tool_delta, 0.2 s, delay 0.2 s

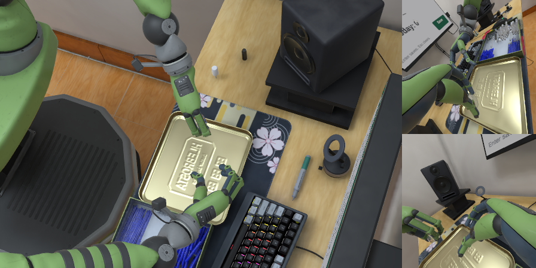R -111 1196 421, -6 59 80, 99 -8 13, 50, tips 15 8 146, 23 73 144, 6 74 143. L -136 1205 560, 17 98 -7, -31 12 94, 34, tips 16 -17 147, 23 -65 144, 6 -66 144. Camera 1309, -10 91 40, 99 11 0

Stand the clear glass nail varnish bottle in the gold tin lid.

R491495528502515492499t500500500i500500500m500500500 L538491567491498491485t501490501i499508497m500505498
